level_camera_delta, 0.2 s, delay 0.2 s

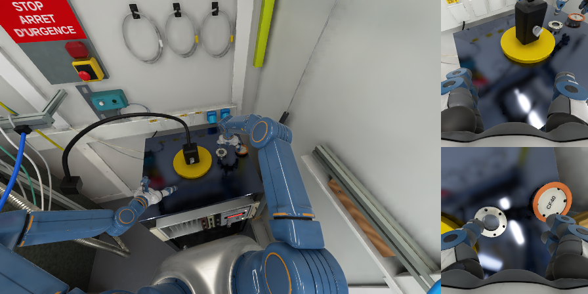R 53 713 631, 9 97 22, 98 -5 -19, 88, tips 0 -56 116, 16 54 117, -16 55 117. L -278 655 341, 20 50 84, 97 0 -23, 115, tips 0 72 116, 15 -71 117, -15 -71 117. Camera 787, 0 75 66, 100 0 0

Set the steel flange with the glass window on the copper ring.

R448504487510517498501t500499500i500501500m500501500 L500500500t500500500i500500500m500500500
